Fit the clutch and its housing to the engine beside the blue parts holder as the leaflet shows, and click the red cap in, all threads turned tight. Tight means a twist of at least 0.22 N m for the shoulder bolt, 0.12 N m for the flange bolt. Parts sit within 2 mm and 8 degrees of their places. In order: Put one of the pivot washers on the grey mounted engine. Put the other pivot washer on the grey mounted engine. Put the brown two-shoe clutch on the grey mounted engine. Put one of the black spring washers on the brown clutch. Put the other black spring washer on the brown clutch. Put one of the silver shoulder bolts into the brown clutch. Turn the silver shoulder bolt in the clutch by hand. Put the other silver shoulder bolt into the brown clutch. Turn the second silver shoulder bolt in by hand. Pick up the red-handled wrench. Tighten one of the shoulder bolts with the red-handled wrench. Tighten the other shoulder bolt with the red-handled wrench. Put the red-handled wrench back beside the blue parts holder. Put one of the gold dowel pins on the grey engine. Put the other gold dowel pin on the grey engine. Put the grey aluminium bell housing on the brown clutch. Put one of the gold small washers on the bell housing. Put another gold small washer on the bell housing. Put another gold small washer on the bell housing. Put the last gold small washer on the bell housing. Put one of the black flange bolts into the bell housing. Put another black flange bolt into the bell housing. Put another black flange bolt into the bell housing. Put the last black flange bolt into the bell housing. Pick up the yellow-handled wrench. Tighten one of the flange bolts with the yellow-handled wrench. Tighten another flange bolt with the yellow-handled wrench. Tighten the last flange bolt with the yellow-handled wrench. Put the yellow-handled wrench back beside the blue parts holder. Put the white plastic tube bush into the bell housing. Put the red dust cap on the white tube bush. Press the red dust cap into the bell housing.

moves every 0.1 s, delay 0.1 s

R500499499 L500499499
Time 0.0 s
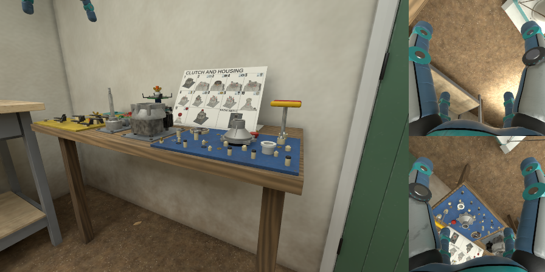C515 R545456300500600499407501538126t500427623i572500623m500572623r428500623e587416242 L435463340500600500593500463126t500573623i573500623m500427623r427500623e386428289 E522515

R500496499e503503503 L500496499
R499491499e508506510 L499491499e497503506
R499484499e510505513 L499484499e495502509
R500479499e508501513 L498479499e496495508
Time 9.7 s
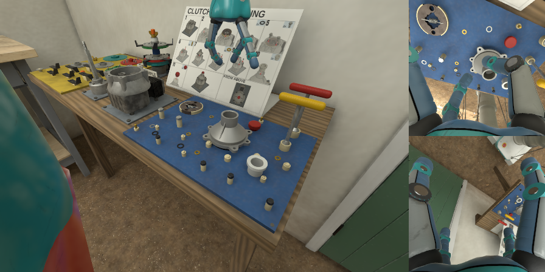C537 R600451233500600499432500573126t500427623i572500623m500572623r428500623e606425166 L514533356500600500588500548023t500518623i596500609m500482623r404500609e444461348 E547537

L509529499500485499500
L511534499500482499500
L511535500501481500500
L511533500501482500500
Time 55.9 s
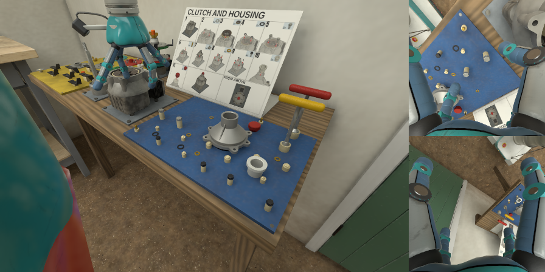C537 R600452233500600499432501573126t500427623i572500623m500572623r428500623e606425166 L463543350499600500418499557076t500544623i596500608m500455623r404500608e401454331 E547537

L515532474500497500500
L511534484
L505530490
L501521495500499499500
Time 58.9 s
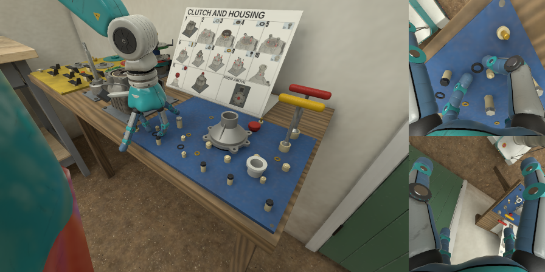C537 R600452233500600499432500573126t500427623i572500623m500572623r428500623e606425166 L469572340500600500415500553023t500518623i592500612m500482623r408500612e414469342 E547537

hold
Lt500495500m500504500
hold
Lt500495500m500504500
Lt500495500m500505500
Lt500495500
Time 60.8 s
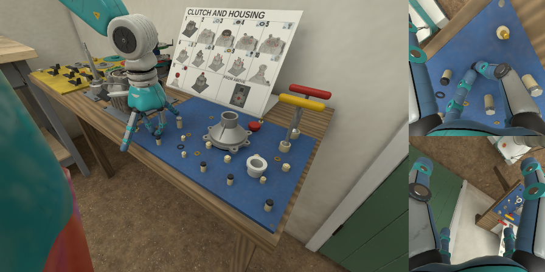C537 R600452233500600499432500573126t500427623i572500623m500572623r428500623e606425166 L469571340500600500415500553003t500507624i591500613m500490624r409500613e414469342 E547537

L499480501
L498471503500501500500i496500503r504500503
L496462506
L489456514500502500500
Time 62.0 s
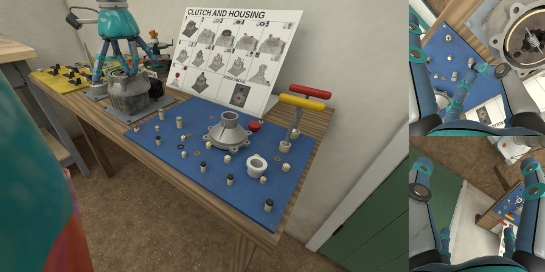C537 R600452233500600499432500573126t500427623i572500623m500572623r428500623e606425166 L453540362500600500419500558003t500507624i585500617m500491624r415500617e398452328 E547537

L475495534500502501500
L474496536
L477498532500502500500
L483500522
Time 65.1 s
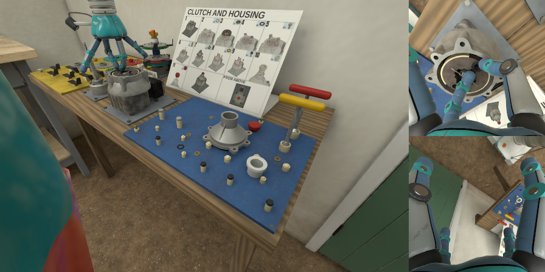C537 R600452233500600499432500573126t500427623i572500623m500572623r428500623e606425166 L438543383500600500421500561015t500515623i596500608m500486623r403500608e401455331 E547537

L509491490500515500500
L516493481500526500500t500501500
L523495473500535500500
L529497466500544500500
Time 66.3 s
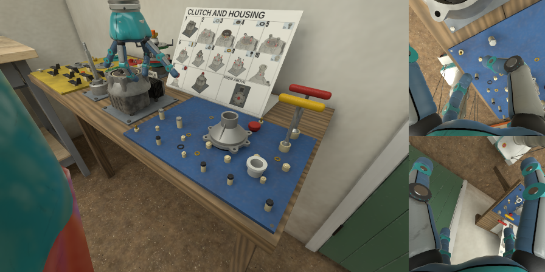C537 R600452233500600499432501573126t500427623i572500623m500572623r428500623e606425166 L463541355500600500538500593023t500518623i596500608m500482623r403500608e401454331 E547537

L515499483500522500500e508502506
L516501480499525500500
L519502477499530500500
L525507470500539500500
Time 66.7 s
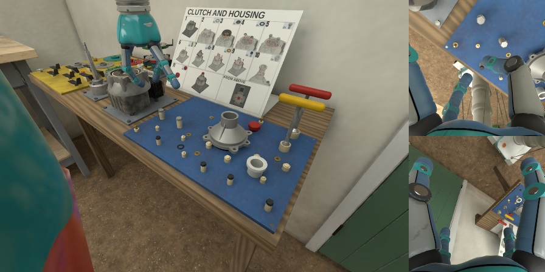C537 R600452233500600499432501573126t500427623i572500623m500572623r428500623e606425166 L470541347500600500569500573023t500518623i596500608m500482623r403500608e405455334 E547537

L530512465500547500500
L531520464500551500500e535518520
L528526468500552500500e538519520
L520530476500547500500
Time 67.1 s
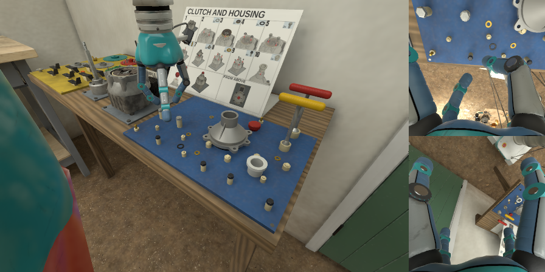C537 R600452233500600499432500573126t500427623i572500623m500572623r428500623e606425166 L482548333500600500599500511023t500518623i596500608m500482623r403500608e416460341 E547537

L512531485500538500500
L505525492500526500500
L502514498500516500500
L500507500500509500500
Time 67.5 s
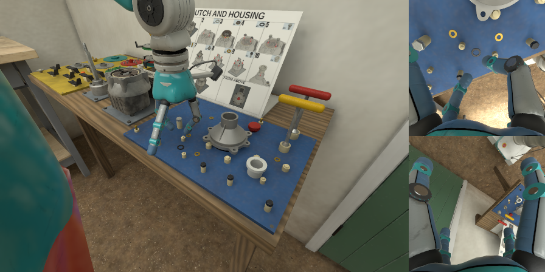C537 R600452233500600499432501573126t500427623i572500623m500572623r428500623e606425166 L487561327500600500592500462023t500518623i596500608m500482623r403500608e427469346 E547537

L499503499500504500500
hold
hold
L499505500500500500500
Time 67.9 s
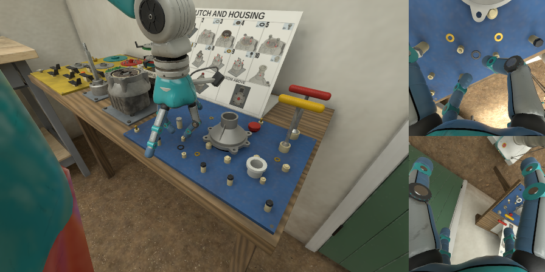C537 R600452233500600499432500573126t500427623i572500623m500572623r428500623e607425166 L487562327500600500590500456023t500518623i596500608m500482623r403500608e428471346 E547537

L499512500
L499518500
L499520500
L499516500
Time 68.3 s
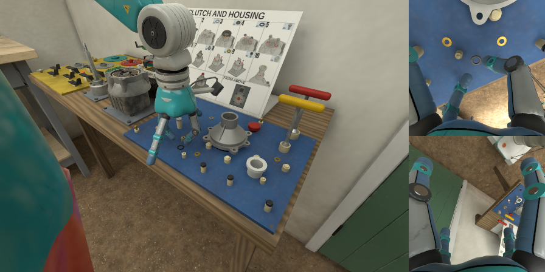C537 R600452233500600499432500573126t500427623i572500623m500572623r428500623e606425166 L487568327500600500590500456023t500518623i596500608m500482623r403500608e429474347 E547537

L499509499
L499503500
L499501500
hold
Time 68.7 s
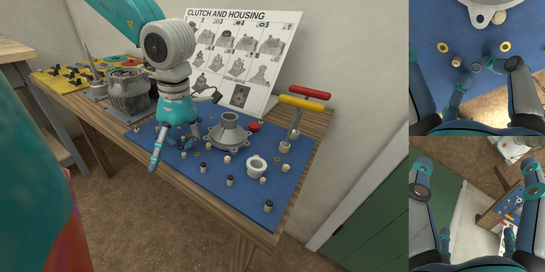C537 R600452233500600499432500573126t500427623i572500623m500572623r428500623e606425166 L487572327500600500590500456023t500518623i596500608m500482623r403500608e430477347 E547537

hold
Lt500495500m500505500
hold
Lt500495500
Lt500495500m500505500
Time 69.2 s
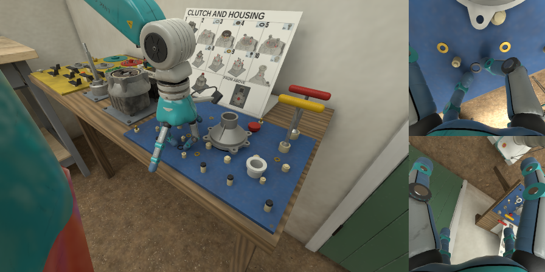C537 R600452233500600499432500573126t500427623i572500623m500572623r428500623e606425166 L487572327500600500590500456016t500514623i596500608m500485623r403500608e430477347 E547537

Lt500495500m500505500
Lt500495500m500505500
Lt500495500m500505500
Lt500495500m500505500
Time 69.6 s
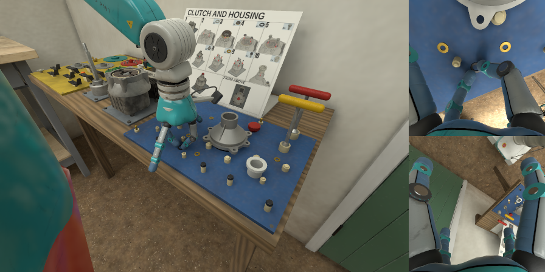C537 R600452233500600499432500573126t500427623i572500623m500572623r428500623e606425166 L487572327500600500590500456005t500509623i596500608m500490623r403500608e430477347 E547537

Lt500500501m500505500
Lt500497498i499500501m500505497r501500501
Lt500496497i495500504m500506496r505500504
hold
Li495500504r505500504
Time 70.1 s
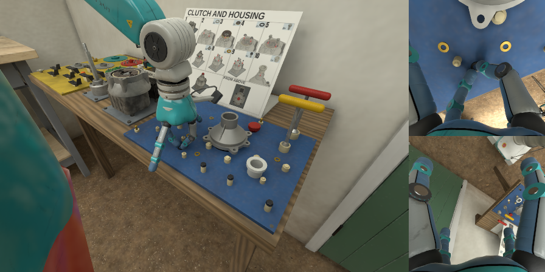C537 R600452233500600499432500573126t500427623i572500623m500572623r428500623e607425166 L487572327500600500590500456004t500508624i595500609m500491624r405500609e430477347 E547537

Li495500504r505500504
Li495500504r505500504
Li495500504r505500504
hold
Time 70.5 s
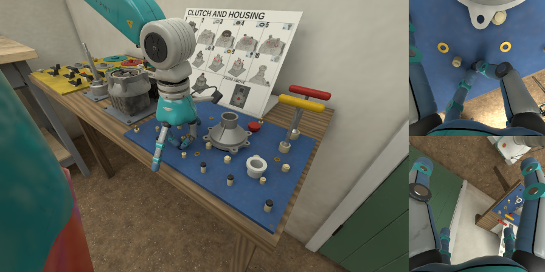C537 R600452233500600499432500573126t500427623i572500623m500572623r428500623e606425166 L487572327500600500590500456004t500508623i589500614m500491623r411500614e430477347 E547537

L499499500i499500501r501500501
L498495500i501500499r499500499
L495490505i502500498r498500498
L490485511i502500498r498500498
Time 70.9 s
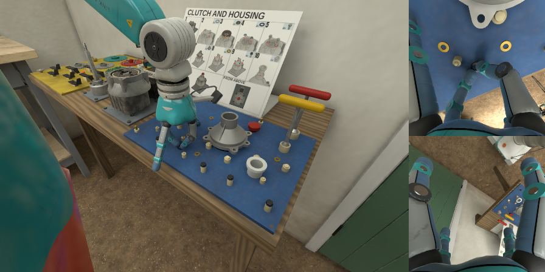C537 R600452233500600499432500573126t500427623i572500623m500572623r428500623e606425166 L487572327500600500590500456004t500508623i587500616m500491623r413500616e430476347 E547537

L484481520
L477476528500499500500
L474473532
L474472532500499500500
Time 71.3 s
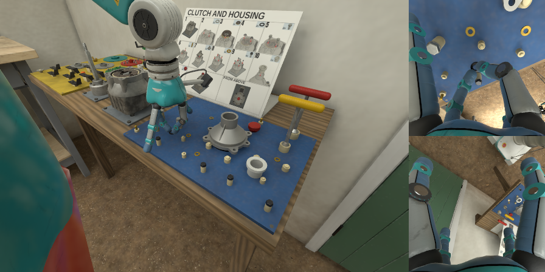C537 R600452233500600499432500573126t500427623i572500623m500572623r428500623e606425166 L480564336500600500590500457004t500508623i585500617m500491623r415500617e421469344 E547537

L477476528500499500500
L482482521
L486486517500499500500
L487486515
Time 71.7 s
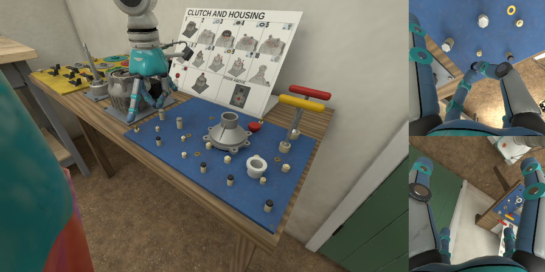C537 R600452233500600499432500573126t500427623i572500623m500572623r428500623e607425166 L471554347500600500591500458004t500508623i585500617m500491623r415500617e410460338 E547537

L488487515
L488488514
L486486516500499501500
L483483520
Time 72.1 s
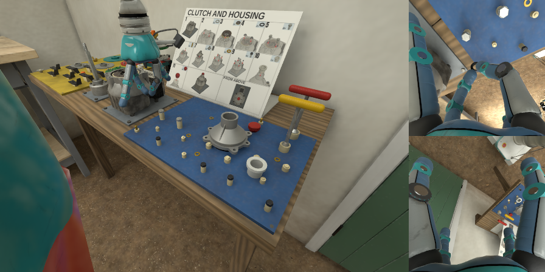C537 R600452233500600499432500573126t500427623i572500623m500572623r428500623e607425166 L466549354501600500591499459004t500508623i585500617m500491623r415500617e406457335 E547537

L479480526500499500500
L474478532500499500500
L474480533
L476487529500499500500
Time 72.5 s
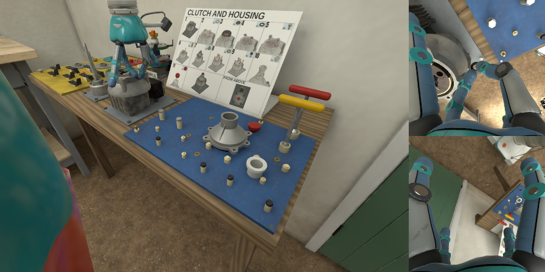C537 R600452233500600499432500573126t500427623i572500623m500572623r428500623e606425166 L457542365500600500592500460004t500508623i585500617m500491623r415500617e402454331 E547537

L483495520
L490502511
L495504505
L498503502
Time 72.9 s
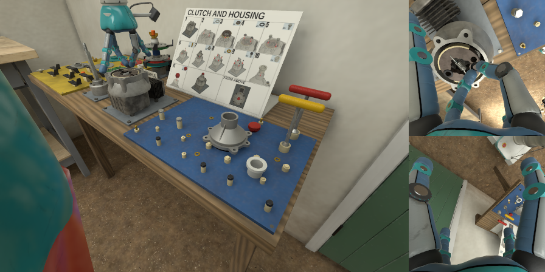C537 R600452233500600499432500573126t500427623i572500623m500572623r428500623e607425166 L450539374501600499592499461004t500508623i585500617m500491623r415500617e401453330 E547537

L499501501
L499500500
hold
hold
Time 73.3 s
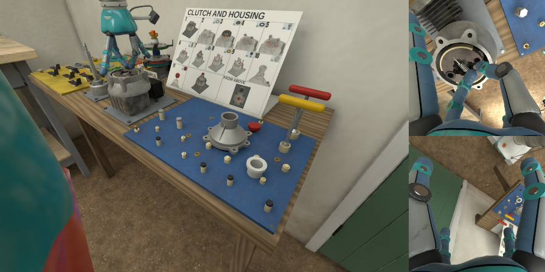C537 R600452233500600499432500573126t500427623i572500623m500572623r428500623e606425166 L449540375500600500592499461004t500508623i585500617m500491623r415500617e401454331 E547537

L499504499
L499510499501499500500
L499510499
L500507499500500500500
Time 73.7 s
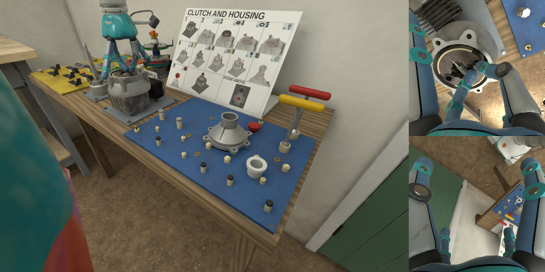C537 R600452233500600499432500573126t500427623i572500623m500572623r428500623e606425166 L449543375500600500592500462004t500508623i585500617m500491623r415500617e401454331 E547537

L500503499
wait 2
Li504500497r496500497
Lt500498499m500505498
Lt500501499i509500493m500501499r491500493
Lt500503500i507500494m500499500r493500494
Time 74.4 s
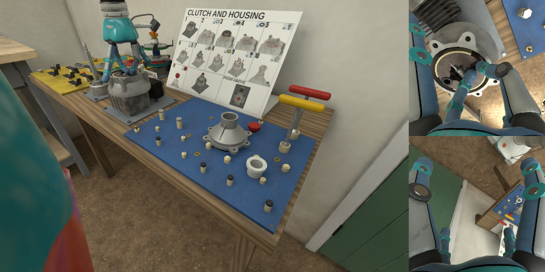C537 R600452233500600499432500573126t500427623i572500623m500572623r428500623e606425166 L449545375500600500592500461004t500508623i586500617m500491623r414500617e402455332 E547537

Lt500504500i506500495m500498500r494500495
hold
Lt500503501i504500497m500497500r496500497
hold
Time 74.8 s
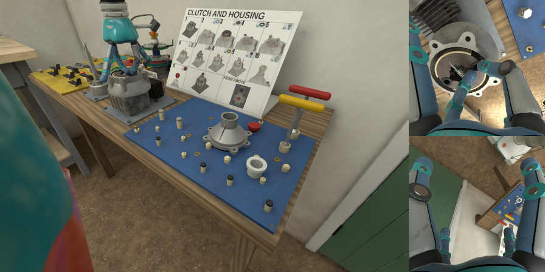C537 R600452233500600499432500573126t500427623i572500623m500572623r428500623e606425166 L449545375500600500592500461007t500510623i590500614m500490623r410500614e402455332 E547537

hold
Li503500497m500500501r497500497
Li503500497m500501500r497500497
Lt500496498i502500499m500505497r499500499
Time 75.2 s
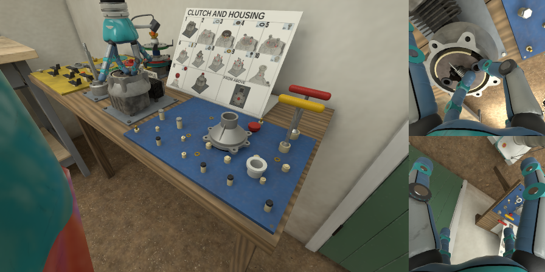C537 R600452233500600499432500573126t500427623i572500623m500572623r428500623e606425166 L449545375500600500592500461010t500512623i593500611m500488623r407500611e402455332 E547537

L500496500i500500499m500505497r500500499
L500492500i499500501r501500501
L499489500t500502501i503500497m500497502r496500496
L499489500t500503502r494500494
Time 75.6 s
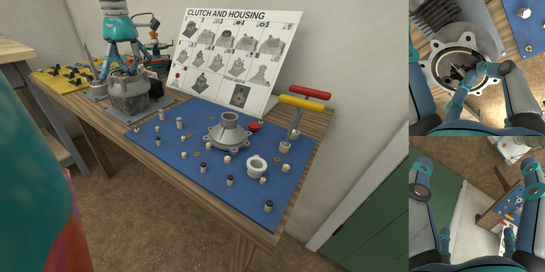C537 R600452233500600499432500573126t500427623i572500623m500572623r428500623e606425166 L449543375500600500592500461002t500508621i593500611m500493620r409500613e402455331 E547537

Lr494500495
L500497499i502500498r496500496
Li502500498r498500498
Li502500498r498500498
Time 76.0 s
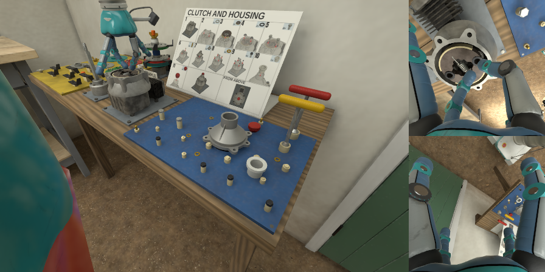C537 R600452233500600499432500573126t500427623i572500623m500572623r428500623e606425166 L449541375500600500592500461009t500511623i593500612m500489623r405500610e401454331 E547537

Li503500497r499500499
Lt500509503i501500499m500491503r502500502
Lt500522505i497500502m500476506r510500507
Lt500544504i490500507m500453504r516500511
Lt500546499i486500508m500456500r519500511
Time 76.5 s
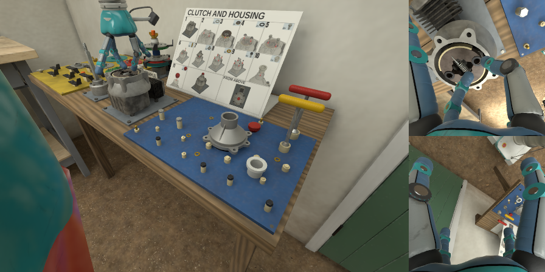C537 R600452233500600499432500573126t500427623i572500623m500572623r428500623e606425166 L449541375500600500592500461027t500521626i590500614m500480626r407500611e401454331 E547537

Lt500536495m500463495r515500508
Li495500502m500477494
Lt500510497i500500499r504500502
Li501500499
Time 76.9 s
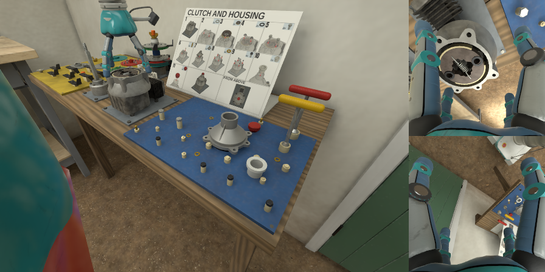C537 R600452233500600499432500573126t500427623i572500623m500572623r428500623e606425166 L449541375500600500592500461122t500568625i573500624m500433625r426500622e401454331 E547537

Lt500502499
Lt500496499i497500498m500504499r505500500
L501496499500497500500t500488500i490500498m500512500r512500500
L503493498500492500500t500488500m500512500r512500500
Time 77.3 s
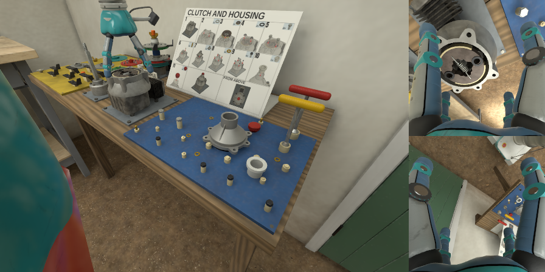C537 R600452233500600499432500573126t500427623i572500623m500572623r428500623e606425166 L449541375500600500592500461126t500571623i570500626m500429623r428500623e401454331 E547537

L505489496500487500500t500490500i494500498m500511500r511500500
L507486494500483500500t500494500i492500499m500511500r511500500
L510481492500477500500t500495500i490500500m500511500r511500500
L512478491501472500500t500495500i490500500m500511500r511500500
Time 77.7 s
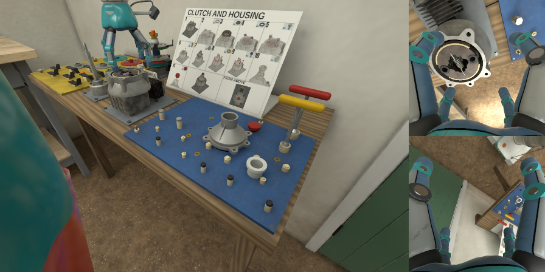C537 R600452233500600499432500573126t500427623i572500623m500572623r428500623e606425166 L451537373500600500598500478100t500557624i558500624m500444623r443500623e400453330 E547537

L513476491501470500500t500494500i489500500m500511500r511500500
L512476490500470500500t500493500i490500500m500512500r512500500
L511478491500473499500t500492500i489500500m500512500r512500500
L509482493500478499500t500492500i488500500m500512500r512500500
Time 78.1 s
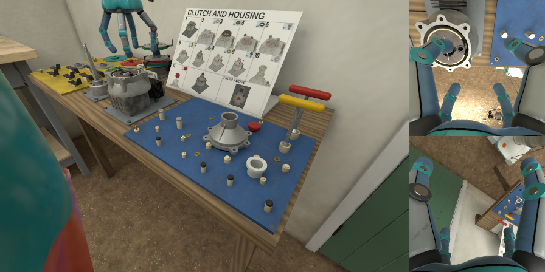C537 R600452233500600499432500573126t500427623i572500623m500572623r428500623e606425166 L456528370500600500598500521080t500550624i545500624m500457623r457500623e400451329 E547537

L508485494500481500500t500492500i488500500m500512500r512500500
L508485494500482500500t500489500i487500500m500513500r513500500
L509485493500480500500t500488500i487500500m500512500r513500500
L510485492500479500500t500487499i488500499m500506499r506500499
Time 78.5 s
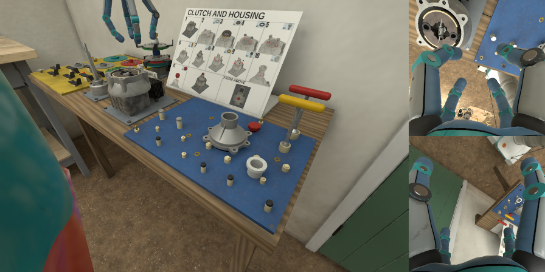C537 R600452233500600499432501573126t500427623i572500623m500572623r428500623e607425166 L460521367500600500587500549055t500540624i532500624m500471624r471500624e400450329 E547537

L512487490500479499500t500487499i493500499m500505499r505500499
L513491490500479499500t500494499i497500499r503500499
L512499491500480500500t500491496i485500493m500517493r517500493
L510507493500481500500t500498500i498500500m500501500r501500500
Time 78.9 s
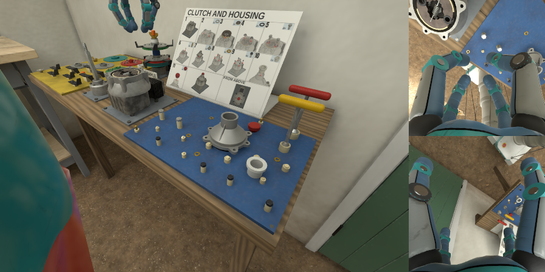C537 R600452233500600499432500573126t500427623i572500623m500572623r428500623e606425166 L465516363500600500568500574032t500525623i521500623m500479623r479500623e401450330 E547537

L508515494500478500500t500498501
L506522495500474500500t500500502
L504528496500468499500t500497499i495500498m500505498r505500498e507503505
L502532497500464499500t500485492i477500487m500523487r523500487
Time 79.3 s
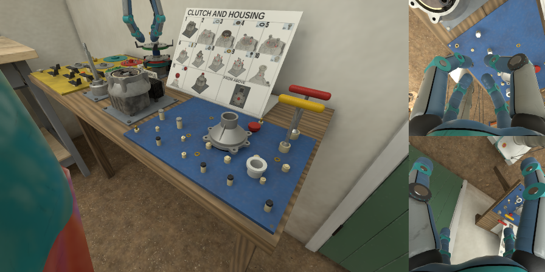C537 R600452233500600499432500573126t500427623i572500623m500572623r428500623e606425166 L469522361499600500540500592027t500522623i518500623m500482622r481500622e404452332 E547537

L502532499500463499500t500496499i495500498m500505498r505500498
L500535499500462500500t500491497i490500495m500510495r510500495
L499534499500462500500t500508505i513500506m500488506r487500506
L499533499500462500500
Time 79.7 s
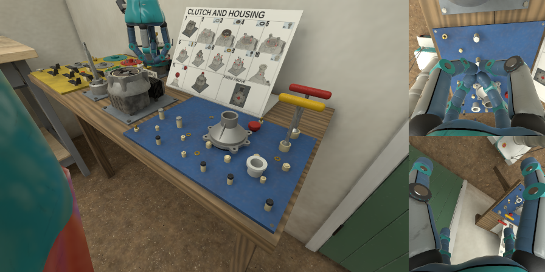C537 R600452233500600499432500573126t500427623i572500623m500572623r428500623e606425166 L470536360500600500486500599008t500513620i508500618m500492618r492500618e407454335 E547537

L500530500501465499500
L500527500501469499500
L499521500500476500500
L499515500500483500500
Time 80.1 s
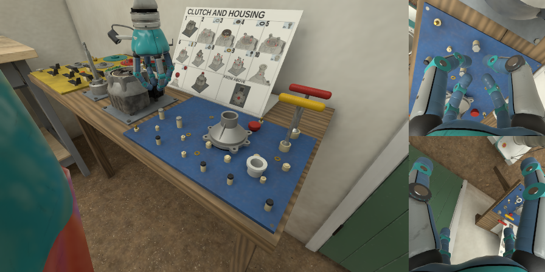C537 R600452233500600499432500573126t500427623i572500623m500572623r428500623e606425166 L470550360500600500439500579025t500520623i519500623m500481623r481500623e411459338 E547537

L499510499500487500500
L500508499500489500500
L500505500500493500500
L499502500501496500500
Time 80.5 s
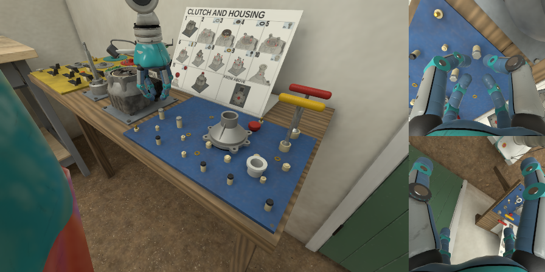C537 R600452233500600499432500573126t500427623i572500623m500572623r428500623e606425166 L470556360500600499423500564026t500520623i519500623m500481623r480500623e413461340 E547537

hold
hold
L500499499
hold
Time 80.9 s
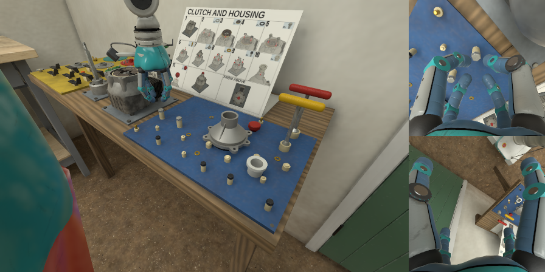C537 R600452233500600499432500573126t500427623i572500623m500572623r428500623e606425166 L470557360500600500421500561026t500520623i519500623m500481623r480500623e413462340 E547537

L500500500
L500505499
L500511499
L500517499e509506505
L499519499
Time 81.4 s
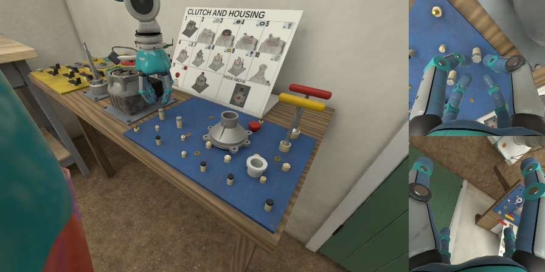C537 R600452233500600499432500573126t500427623i572500623m500572623r428500623e606425166 L470559360500600500421500561026t500520623i519500623m500481623r480500623e414463341 E547537

L500515499500501499500
L499510500
hold
L500500499
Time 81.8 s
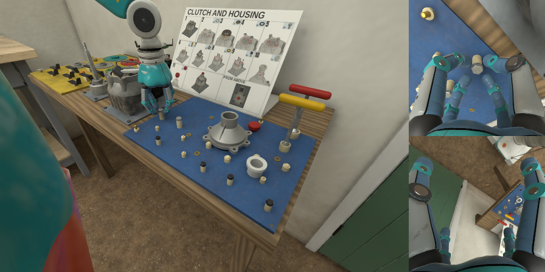C537 R600452233500600499432501573126t500427623i572500623m500572623r428500623e606425166 L470566360500600500422500562026t500520623i519500623m500481623r480500623e416466342 E547537

L500499499
hold
Lt500495500i496500500m500504500r503500500
Lt500494500i495500500m500505500r504500500
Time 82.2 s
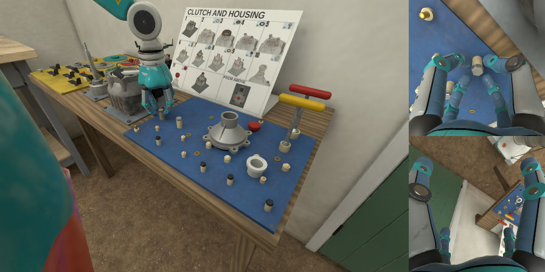C537 R600452233500600499432500573126t500427623i572500623m500572623r428500623e606425166 L470567360500600500422500562026t500520623i519500623m500481623r480500623e417466342 E547537

Lt500494500i495500500m500505500r504500500
Lt500494500i495500500m500506500r504500500
Lt500494500i495500500m500505500r504500500
Lt500499499i494500499r505500500
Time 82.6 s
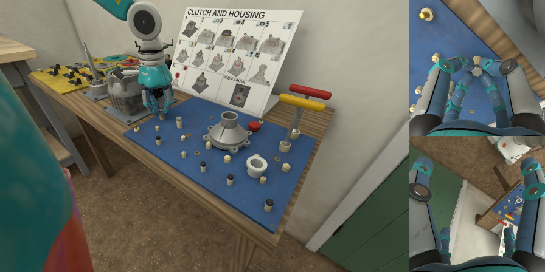C537 R600452233500600499432500573126t500427623i572500623m500572623r428500623e606425166 L470567360500600500422500562014t500513624i514500624m500486624r485500623e417466342 E547537

Li499500500m500501499r505500500
Lt500495497i496500498m500506497r503500498
Lt500489496i490500495m500512494r508500495
Lt500488495i486500493m500514493r511500494
Li488500493
Lt500488494i487500493m500515492r512500494
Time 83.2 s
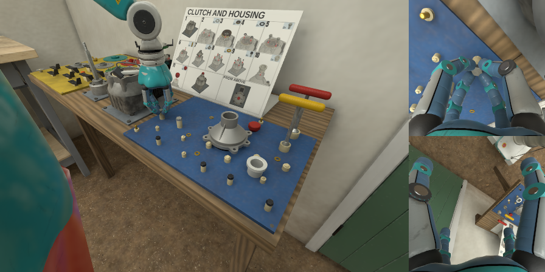C537 R600452233500600499432500573126t500427623i572500623m500572623r428500623e606425166 L470567360500600500422500562011t500512624i511500623m500487624r488500623e417466342 E547537

Lt500487494i487500493m500517491r514500493
Lt500486493i485500492m500518490r515500492
hold
L500499500
L500495500r515500491
L500491500
L500489500
